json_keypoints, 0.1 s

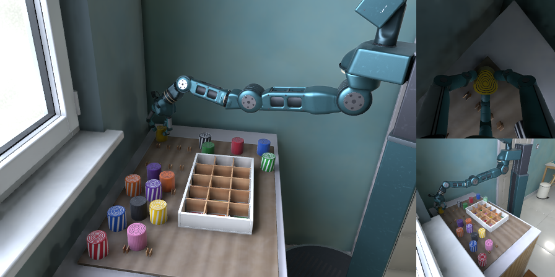R 759 220 61, 25 -6 -97, -67 -73 -13, 38, tips 0 -27 152, 24 14 152, -23 14 152. Base. Camera -206 1130 707, 55 -70 -46, -78 -63 3
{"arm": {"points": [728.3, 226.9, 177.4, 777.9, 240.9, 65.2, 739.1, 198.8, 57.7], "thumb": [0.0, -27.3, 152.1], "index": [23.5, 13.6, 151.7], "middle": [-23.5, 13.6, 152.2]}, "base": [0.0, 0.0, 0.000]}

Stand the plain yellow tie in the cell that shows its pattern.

{"arm": {"points": [728.2, 226.8, 177.4, 771.6, 234.0, 64.1, 745.4, 205.6, 59.0], "thumb": [0.0, -24.3, 151.7], "index": [19.5, 11.7, 150.8], "middle": [-19.4, 10.7, 151.2]}}
